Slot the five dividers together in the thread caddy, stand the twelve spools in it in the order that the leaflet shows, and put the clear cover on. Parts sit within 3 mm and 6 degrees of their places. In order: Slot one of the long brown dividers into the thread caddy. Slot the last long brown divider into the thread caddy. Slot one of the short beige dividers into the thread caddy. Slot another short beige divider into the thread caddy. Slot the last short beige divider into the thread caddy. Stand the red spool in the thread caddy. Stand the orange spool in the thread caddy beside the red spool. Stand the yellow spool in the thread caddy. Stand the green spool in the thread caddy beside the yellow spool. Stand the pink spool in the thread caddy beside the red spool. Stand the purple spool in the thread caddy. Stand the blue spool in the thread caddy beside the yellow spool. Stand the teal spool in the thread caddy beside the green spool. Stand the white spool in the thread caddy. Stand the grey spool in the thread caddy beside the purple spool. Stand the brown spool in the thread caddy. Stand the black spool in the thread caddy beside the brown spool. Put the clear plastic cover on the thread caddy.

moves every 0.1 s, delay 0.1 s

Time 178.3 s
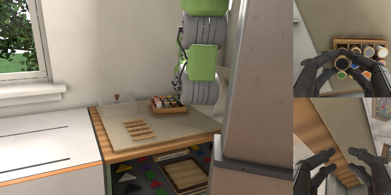C520 R644601537487596527401486502023t518480647i518520647m482520647r482480647e642547443 L547586514499600500401499483011t519514647i518487647m482487646r482513646e542548441

hold
hold
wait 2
L500500500
hold
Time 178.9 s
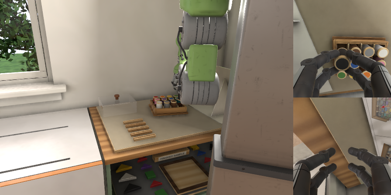C520 R644601537487596526401486502023t518480647i518520647m482520647r482480647e642546443 L547586514500600500401500483011t519514647i518487647m482487646r482513646e541548441

L500499499
hold
hold
Re500500502 L500506499499501499500e500499502
L500514499497501499500e499500503
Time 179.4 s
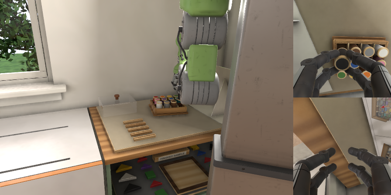C520 R644601537487596526401486502023t518480647i518520647m482520647r482480647e642546443 L546587514500600500401500483011t519514647i518487647m482487646r482513646e541549441

L501520499e500506503
Re500495502 L501521499
L500521499
L500520499
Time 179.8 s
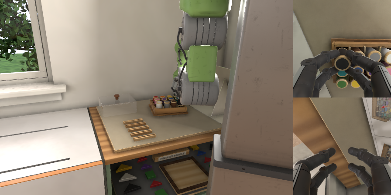C520 R644601537487596526401486502023t518480647i518520647m482520647r482480647e642547443 L547595514500600497401500484011t519514647i518487647m482487646r482513646e541551441

L500517498
L501510499
L501505499
hold
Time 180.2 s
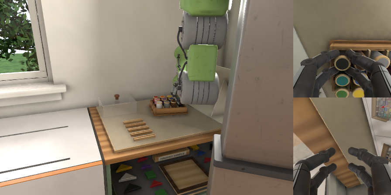C520 R644601537487596527401486502023t518480647i518520647m482520647r482480647e642546443 L547602514500600497401500484011t519514647i518487647m482487646r482513646e541555440

hold
hold
L500499499t500497499
Lt500499499i500503498m500501499r500499499
L500498499t500503500i500497499m500496500r500504500
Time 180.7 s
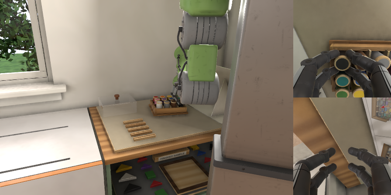C520 R644601537487596526401486502023t518480647i518520647m482520647r482480647e642546443 L547602514500600497401500484011t519514647i518487647m482487646r482513646e541555440

Lt500506500i500494500m500493501r500507501
Li500493500m500493501
L500497498r500505500
L500495499i500498500m500498500r500502500
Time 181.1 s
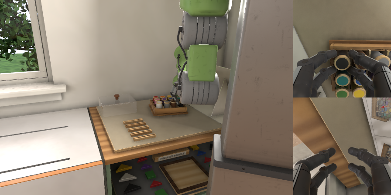C520 R644601537487596526401486502023t518480647i518520647m482520647r482480647e642546443 L547602514500600497401500484022t519520647i518481647m482481647r482519647e541555440

L500492499
L500488499
L498484499
L486485500500499500500
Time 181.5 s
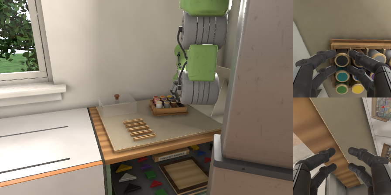C520 R644601537487596526401486502023t518480647i518520647m482520647r482480647e642546443 L546598514501600498401500484024t519520647i518480647m482480647r482520647e541554440

L472488501500498500500
L459492502501497500500
L450495503501497500500
L447497503501496500500
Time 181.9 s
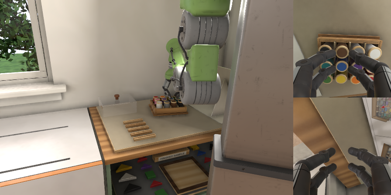C520 R644601537487596527401486502023t518480647i518520647m482520647r482480647e642546443 L533594515501600498402501481024t519520647i518480647m482480647r482520647e538551441

L447496503501496501500
L448494504500496501500
L448494503500497501500
L448494503501497501500
